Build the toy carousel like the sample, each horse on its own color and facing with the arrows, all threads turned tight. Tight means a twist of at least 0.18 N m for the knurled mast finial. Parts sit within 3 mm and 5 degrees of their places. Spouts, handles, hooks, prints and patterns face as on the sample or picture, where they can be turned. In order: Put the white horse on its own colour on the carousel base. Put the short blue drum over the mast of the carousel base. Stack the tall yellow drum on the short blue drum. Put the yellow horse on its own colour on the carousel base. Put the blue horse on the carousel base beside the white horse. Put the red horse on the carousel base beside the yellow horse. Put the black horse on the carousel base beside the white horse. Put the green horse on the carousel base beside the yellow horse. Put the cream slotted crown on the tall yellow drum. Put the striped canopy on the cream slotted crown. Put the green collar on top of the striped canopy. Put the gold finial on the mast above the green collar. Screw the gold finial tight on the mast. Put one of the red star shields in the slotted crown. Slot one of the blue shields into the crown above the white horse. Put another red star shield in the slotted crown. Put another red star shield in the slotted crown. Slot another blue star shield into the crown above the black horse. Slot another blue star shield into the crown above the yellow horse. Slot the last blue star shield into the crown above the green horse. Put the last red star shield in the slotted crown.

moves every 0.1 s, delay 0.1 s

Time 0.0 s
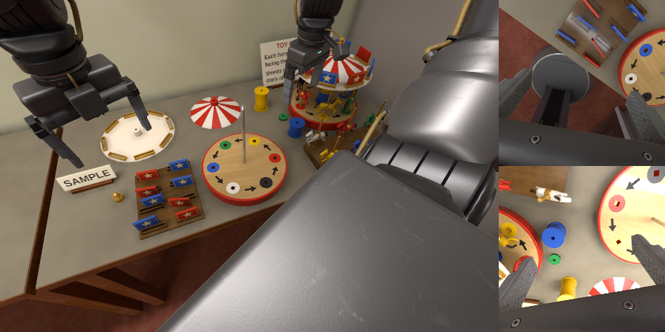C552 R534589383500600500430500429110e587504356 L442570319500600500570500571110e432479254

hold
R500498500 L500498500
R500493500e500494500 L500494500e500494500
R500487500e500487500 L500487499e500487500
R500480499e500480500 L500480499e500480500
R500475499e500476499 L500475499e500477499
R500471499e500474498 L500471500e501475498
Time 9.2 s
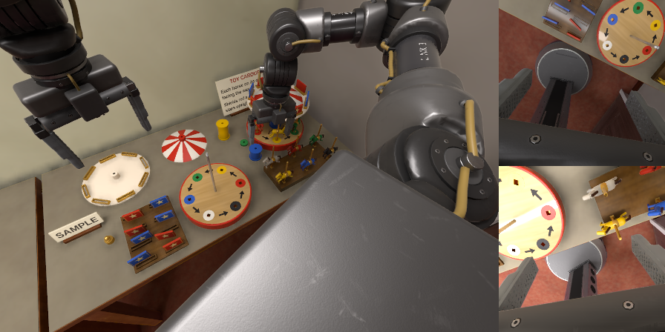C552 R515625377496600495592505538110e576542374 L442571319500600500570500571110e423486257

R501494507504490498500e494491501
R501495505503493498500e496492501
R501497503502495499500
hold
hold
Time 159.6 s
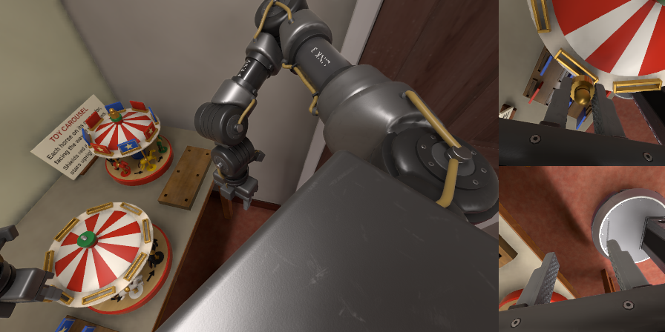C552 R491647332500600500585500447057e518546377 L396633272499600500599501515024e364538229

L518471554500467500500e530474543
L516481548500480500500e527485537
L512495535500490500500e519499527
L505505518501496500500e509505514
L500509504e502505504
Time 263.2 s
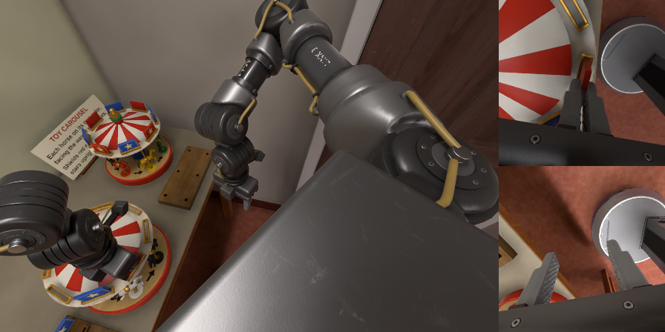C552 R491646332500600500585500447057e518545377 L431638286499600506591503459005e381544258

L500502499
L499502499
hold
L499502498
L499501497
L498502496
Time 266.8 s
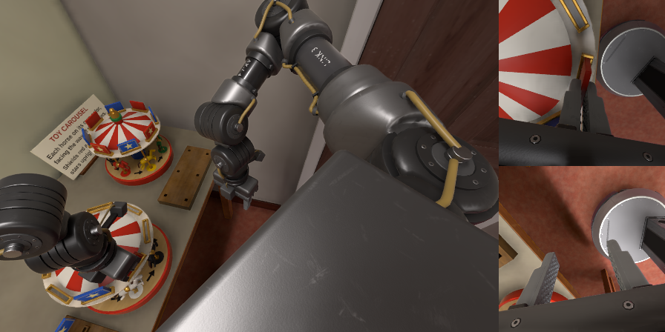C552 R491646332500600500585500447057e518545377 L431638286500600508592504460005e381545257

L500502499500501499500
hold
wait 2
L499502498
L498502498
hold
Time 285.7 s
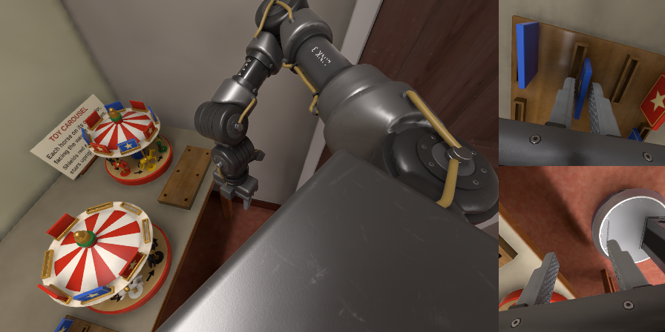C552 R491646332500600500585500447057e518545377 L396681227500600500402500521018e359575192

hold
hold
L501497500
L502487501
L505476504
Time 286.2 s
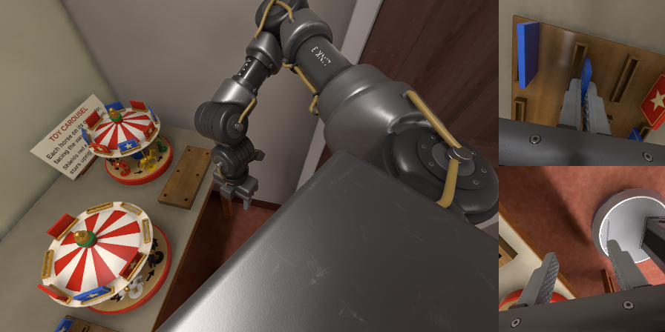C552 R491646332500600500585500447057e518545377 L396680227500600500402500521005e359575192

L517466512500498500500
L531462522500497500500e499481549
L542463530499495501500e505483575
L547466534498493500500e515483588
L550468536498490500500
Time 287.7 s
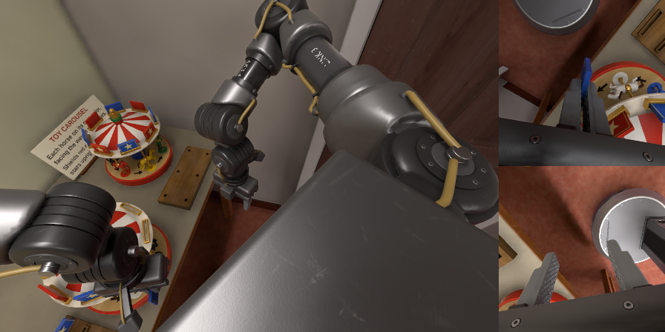C552 R491646332500600500585500447057e517546377 L448634277501600495402500480005e395538269

L471478557499489499500
L466485558500491500500
L468494554500493500500
L475511542
L484524527500498501500e507515508
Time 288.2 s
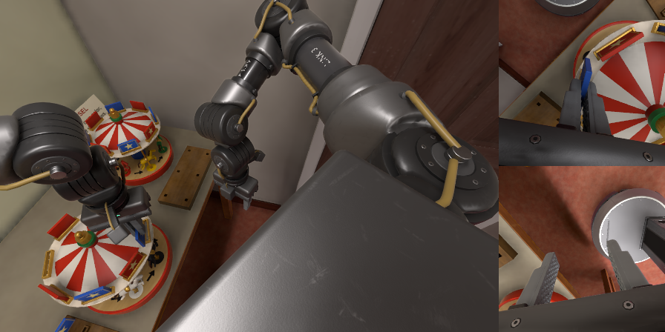C552 R491646332500600500585500447057e518546377 L434627304503600493406500465005e395532267

L492526512501499501500e506516507
L497519504
hold
L500504498
hold
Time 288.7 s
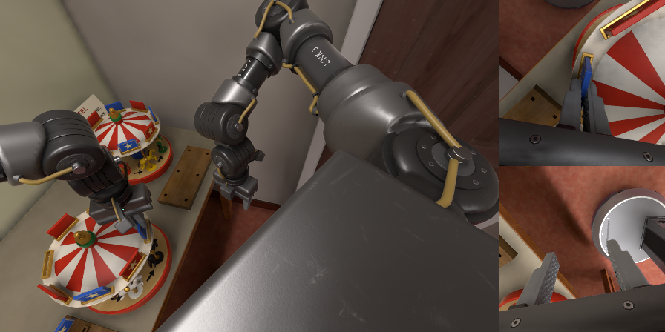C552 R491646332500600500585500447057e518545377 L431635309502600494407500464005e397537270

hold
hold
hold
L500501500
L499503501
L499504502
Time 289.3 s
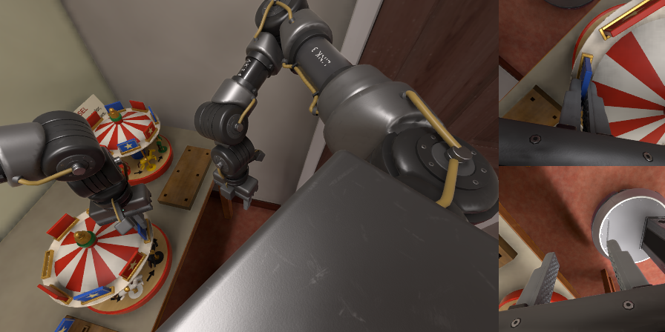C552 R491646332500600500585500447057e518545377 L431635309502600494407500464005e397538270

L499505502
L499505500502500501500
L500506499504500502500
L500505498506500502500
L501504499
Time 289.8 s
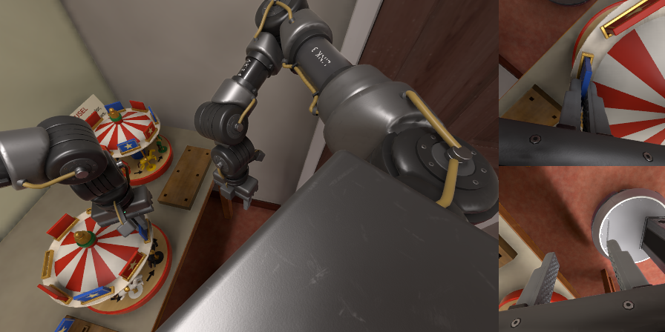C552 R491646332500600500585500447057e518545377 L431638309501600496407500464005e396539270

hold
hold
hold
L500500499500500500513
hold
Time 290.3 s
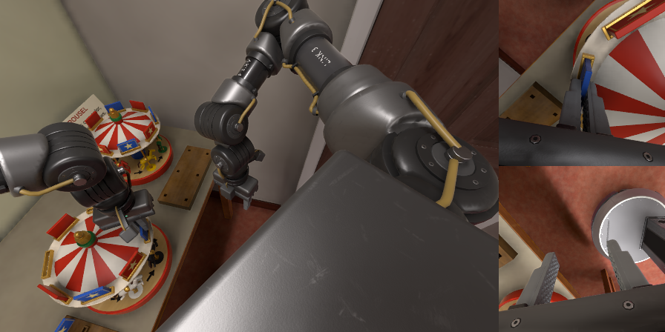C552 R491646332500600500585500447057e518545377 L431639309500600500407500464005e395540269

hold
hold
L500496500
L501486500
L500475497
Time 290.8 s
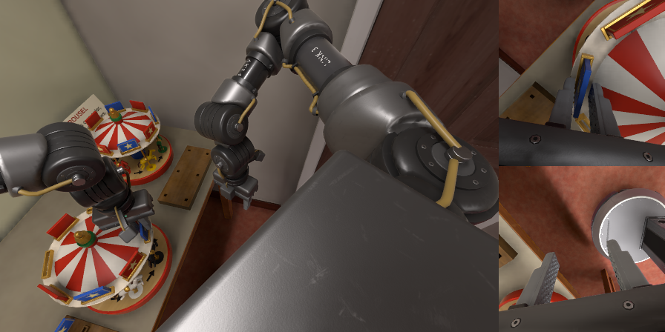C552 R491646332500600500585500447057e518545377 L431638309500600500407500464018e395540269

L497466486501501501500
L492463470500502501500
L488468453500505500500
L485480440500507499500e469478463
L483495433500510500500e466489461
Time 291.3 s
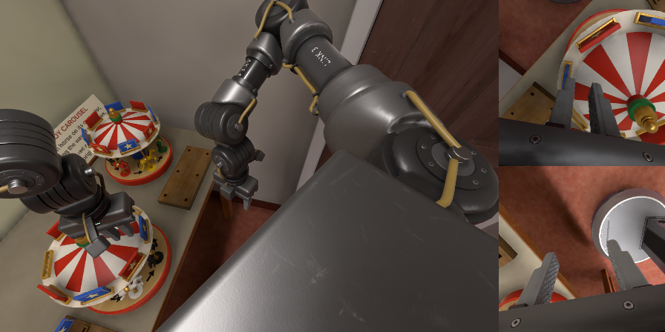C552 R491646332500600500585500447057e518545377 L428623296500600500405500468018e388528261

L483509433499511500500e468502464
L484524436499512500500e470518469
L486533440499512500500e471528472
L486539443499512500500e476536475
L487542444499512500500
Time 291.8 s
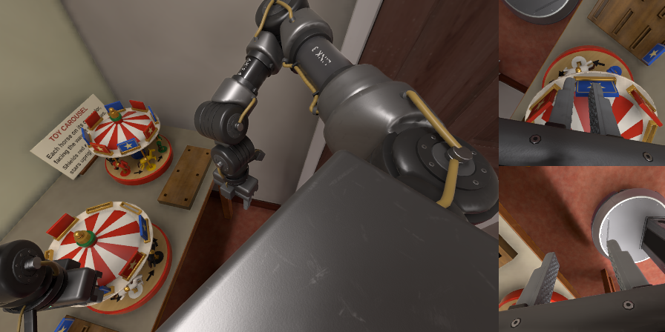C552 R491646332500600500585500447057e518545377 L421631265500600501401500486018e373531245

L487543444499511500500
L487543445500511500500
L486542446500512500500
L487542446500512500500
L487543446500510500500e486545433
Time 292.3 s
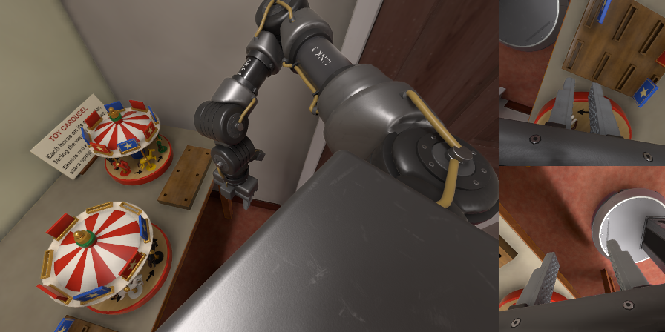C552 R491646332500600500585500447057e518545377 L414652239500600500400500506018e362553227

L488544450500508500500e492547422
L490544458500506500500e499544424
L493541469e505536439
L495532483e507523465
L498523495e506515484
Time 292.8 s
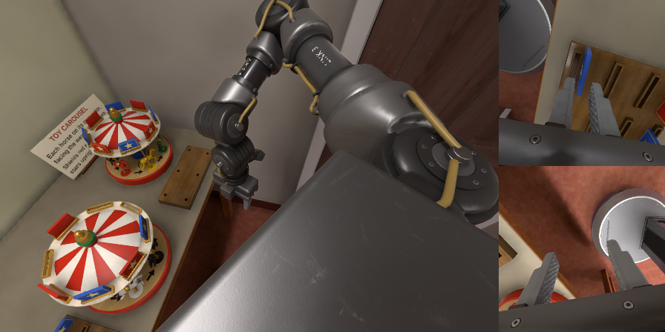C552 R491646333500600500585500447057e518545377 L410673219500600500401500516018e360575194

L500517501500500500500e505512495
L501513501
L500510501
L500506500
L500503500
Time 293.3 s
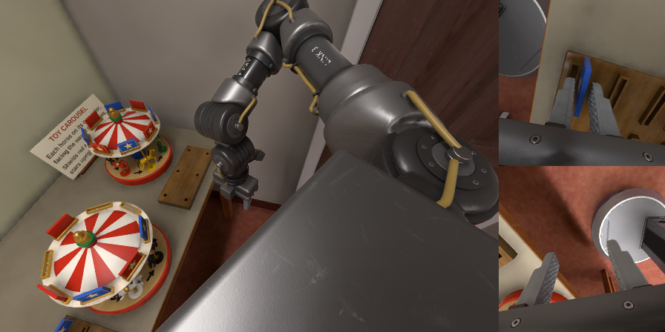C552 R491646332500600500585500447057e518545377 L409680218500600500401500516018e361581189

hold
hold
hold
L500500500500500500482
hold
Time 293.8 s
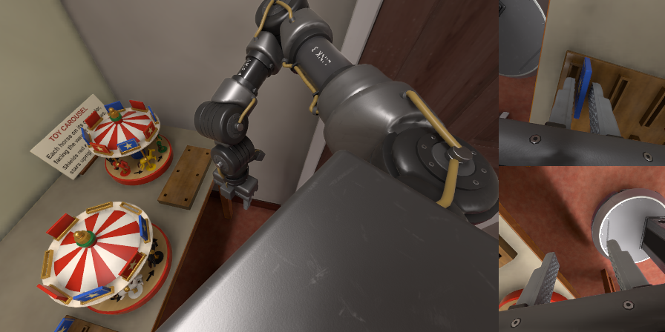C552 R491646332500600500585500447057e518545377 L409680218500600500401500516018e361581188

hold
hold
hold
L500492501
L499480502
L492468512500498500500
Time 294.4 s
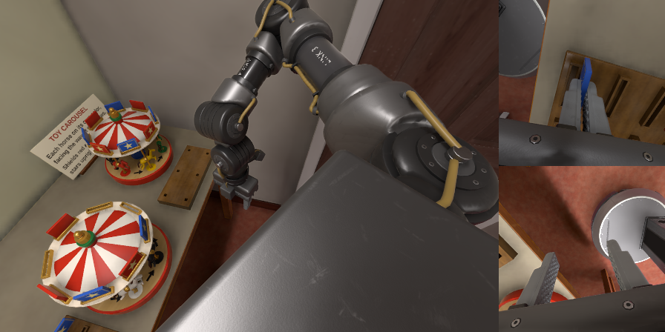C552 R491646332500600500585500447057e518545377 L409680218500600500401500516005e361581189

L482461525500495500500
L473460539499489500500
L468463547499483500500e493458529
L466466551498476500500
L465467551499471500500
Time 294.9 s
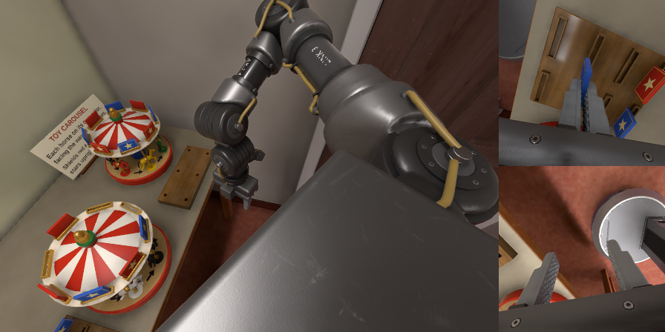C552 R491646332500600500585500447057e518545377 L400663231500600500400500503005e357565197

L465468550499468500500
L465468551499468500500
L465468551499467500500
L465467552499467500500
L466468551499467500500e509471534
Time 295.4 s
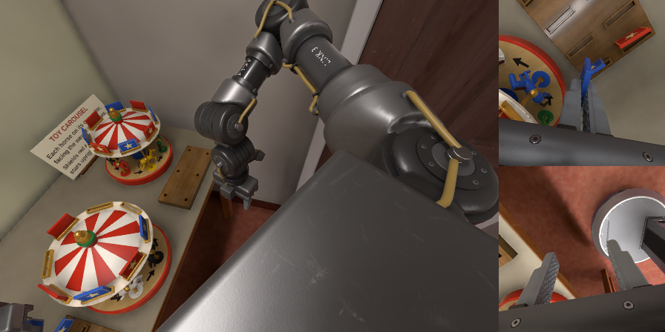C552 R491646332500600500585500447057e518545377 L383647256502600498412500453005e357551209

L466467552499468500500e511469537
L471466554500467500500e515470541
L480466556500467500500e519476545
L495467558500467500500e523479548
L510467559500467499500e528478550
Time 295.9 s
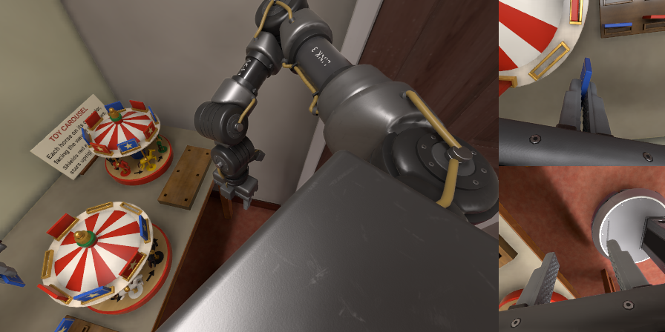C552 R491646332500600500585500447057e518545377 L368631282504600498450500413005e363538227

L525470556500468499500e530482548
L536472553500468499500e533482546
L543477551500468500500e534488543
L544482551500469500500e538489542
L540502546500473499500e534505538
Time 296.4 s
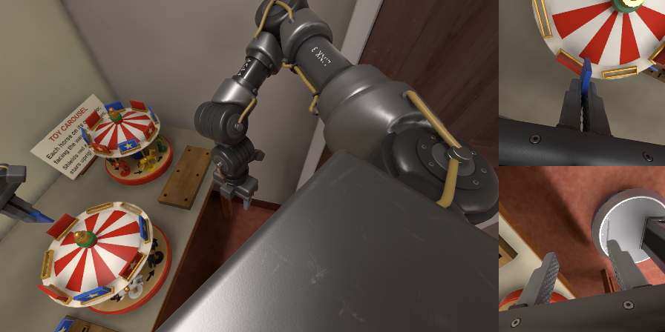C552 R491646332500600500585500447057e518545377 L380616309506600500503500400005e378529250

L533526539501478499500e529523535
L522544525501485499500
L510547512501492500500
L501538502
L499526499500499500500
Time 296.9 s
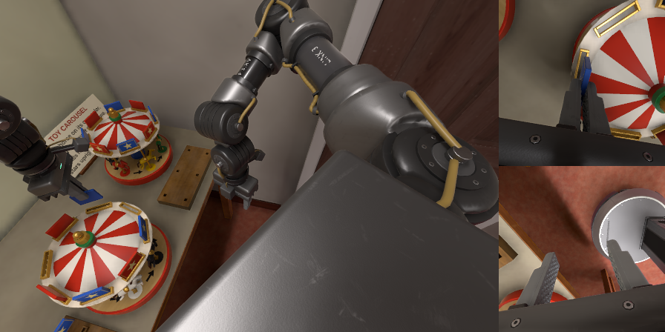C552 R491646332500600500585500447057e518545376 L394628325507600502535500406005e390538264

L500512499
L501504500
hold
hold
hold
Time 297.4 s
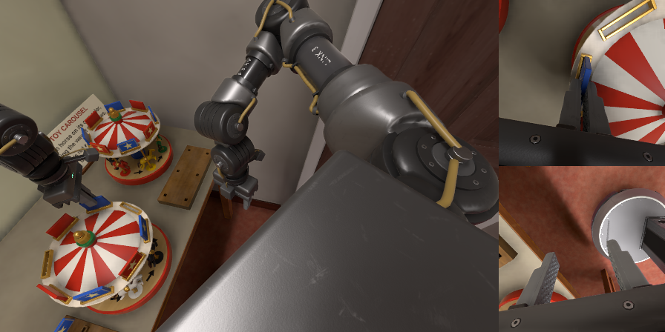C552 R491646332500600500585500447057e518545377 L394635325507600502536500407005e390544266

hold
L500499500
L500499501
L499501500
L498504499
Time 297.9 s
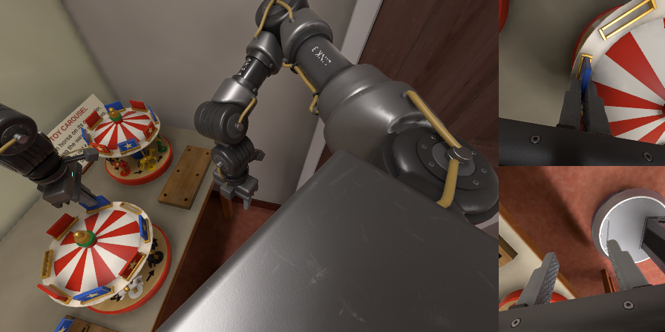C552 R491646332500600500585500447057e518545377 L394634325507600502536500407005e390544266

L498506499499500502500
L499506500498500504500
L500500500500500500500
L498501500
hold
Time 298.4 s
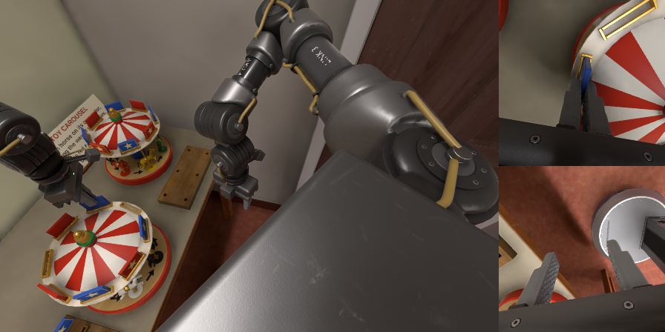C552 R491646332500600500585500447057e517545377 L393635325506600502536500407005e391544267

hold
hold
hold
L500500500
L499500500499500501500
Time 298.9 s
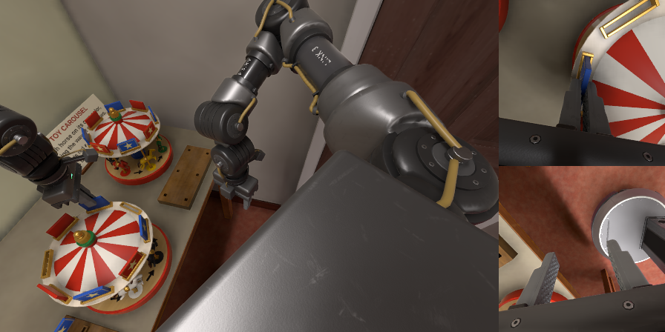C552 R491646332500600500585500447057e518545377 L393635325507600502536499407005e390544266

L499500499
L500500499500501501500
L500501499
L500503500499500501500
L501505500498500503500
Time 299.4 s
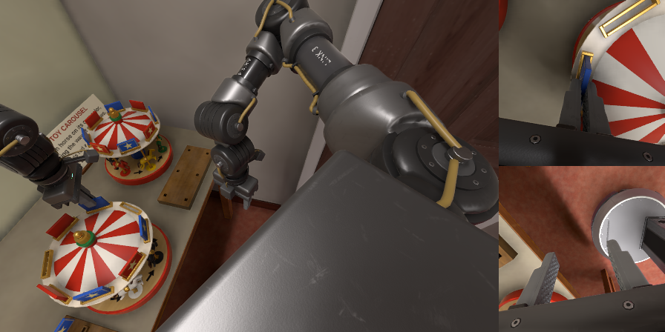C552 R491646332500600500585500447057e518545377 L393635325506600502535499406005e391544266

L501506500498500505500
L501505501499500505500
L501503500499500503500
hold
hold
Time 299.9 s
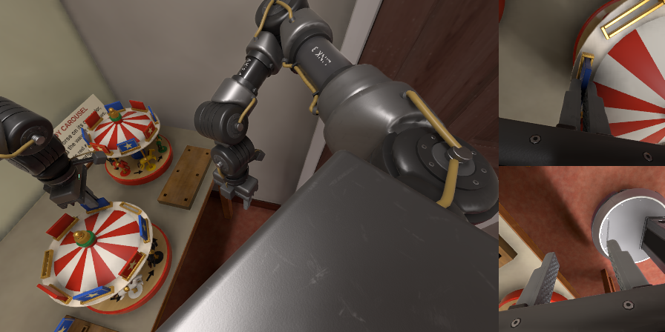C552 R491646332500600500585500447057e518545377 L393637325499600499536499407005e394545269

hold
hold
L500501500
L500501500500500501513
hold
hold
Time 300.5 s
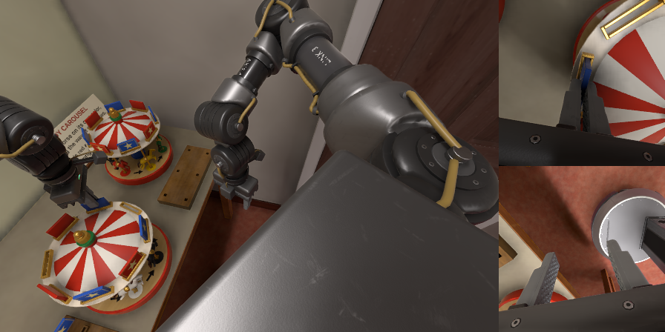C552 R491646332500600500585500447057e518545377 L393637325499600499535500406006e394545269

hold
L500497500
L501489499
L500479497
L496473484500499500500
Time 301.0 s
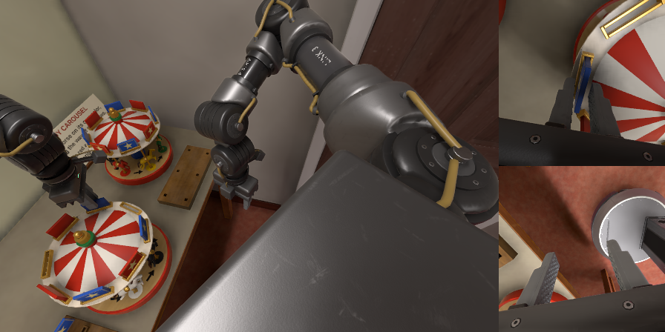C552 R491646332500600500585500447057e518545377 L394635325499600499535500406018e394544268

L491473468500497500500
L486482449500492499500
L482493438500488499500e455485449
L480502431500484499500e458487445
L481504430499481500500e461493442
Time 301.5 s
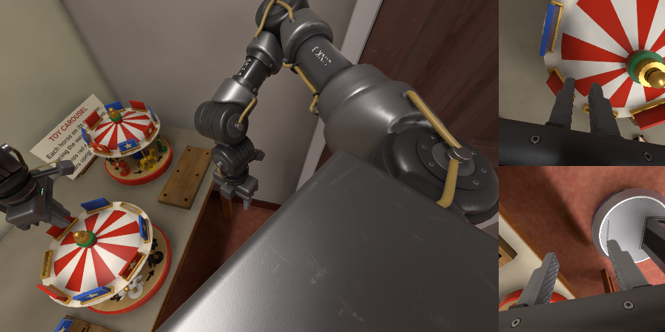C552 R491646332500600500585500447057e518545377 L388626305499600500546500411018e379535253

L482506430499480500500e465500441
L482505432500480499500e469503438
L481506431500480499500
L482508432500480499500
L483518435499480500500
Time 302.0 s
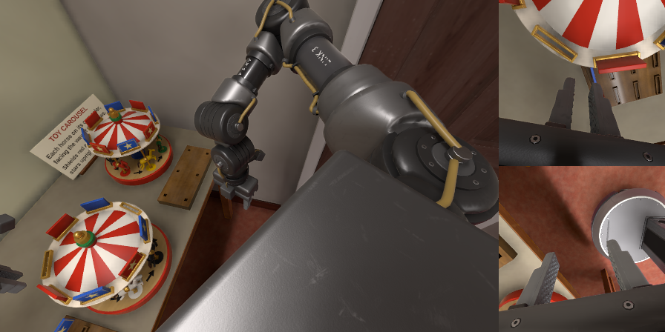C552 R491646332500600500585500447057e518545377 L379629272500600500573500431018e362534223

L484531441499480500500
L489547458500480500500
L493560475500480500500
L498568491500482500500
L502568501500485500500
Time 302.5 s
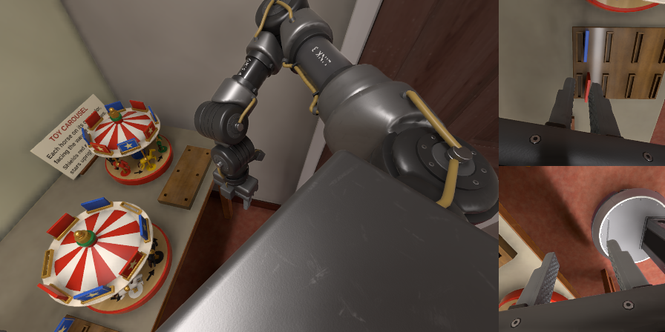C552 R491646333500600500585500447057e518545377 L373649250500600500591500459018e356547201

L508560511500489500500
L512550517
L509536514501498501500e508525523
L505526507
L501518501
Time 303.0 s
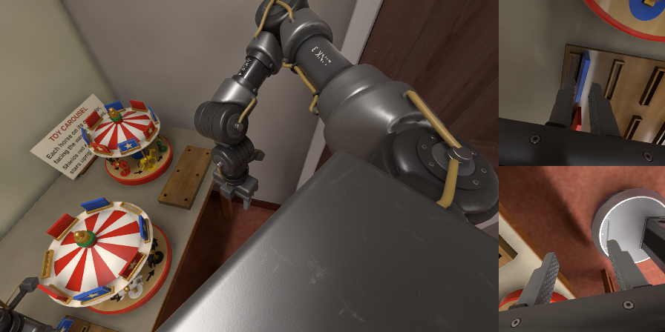C552 R491646332500600500585500447057e518545377 L377674255500600499596500472018e359567209

L500515499500500500500
L499511500
L500508500
hold
hold
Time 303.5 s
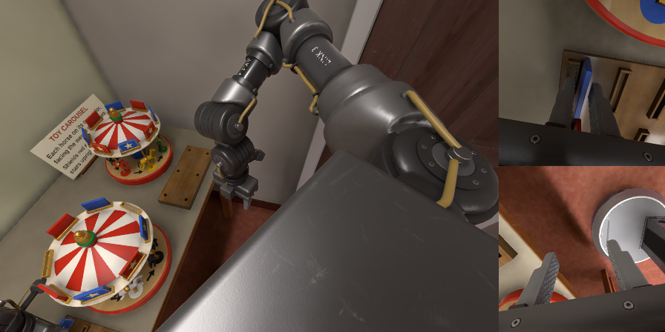C552 R491646332500600500585500447057e518545377 L377681255500600499596500472018e360572211

hold
hold
L500500500500500500482
hold
hold
hold
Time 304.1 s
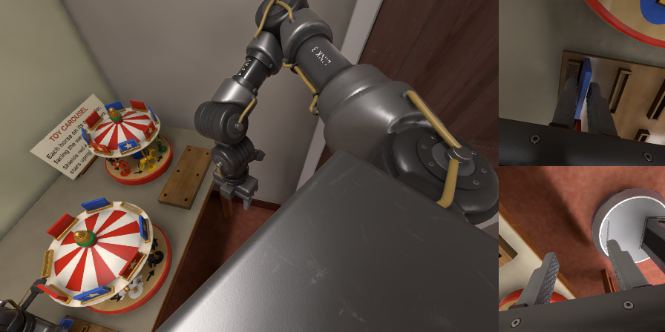C552 R491646332500600500585500447057e518545377 L377681255500600500596500472006e360572211

L500498500
L498490499
L495479499500503500500
L487466498501515500500
L482458497501528499500
